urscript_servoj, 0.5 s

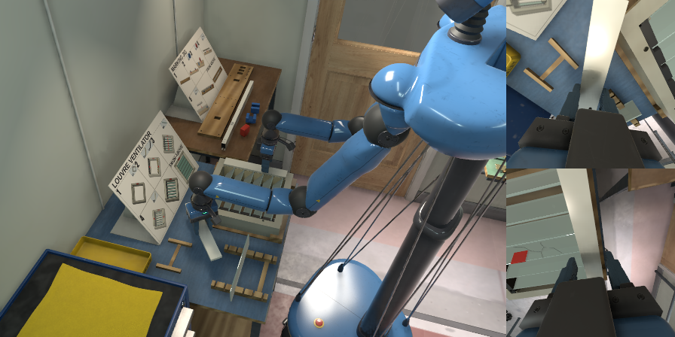R joints -32 27 69 0 -96 7, 517 57 103, 0 0 -100, 41 -91 0, 54. L joints 30 20 79 0 -100 -57, 493 454 101, -1 0 -100, -45 -89 1, 38. Torso joints 801. Base. Camera -147 1104 1292, 41 -58 -70, -78 -62 6
servoj([-0.5574, 0.4651, 1.2062, 0.0002, -1.6740, 0.1301]) # right
rq_move(108) # right
servoj([0.5228, 0.3475, 1.3839, -0.0028, -1.7392, -0.9877]) # left
rq_move(152) # left
set_torso([0.801])
set_base([0.000, 0.000, 0.0000])

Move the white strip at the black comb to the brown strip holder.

servoj([-0.5588, 0.4620, 1.2115, -0.0017, -1.6744, 0.1313]) # right
servoj([0.6077, 0.5093, 1.0986, -0.0029, -1.6140, -1.4339]) # left
rq_move(255) # left
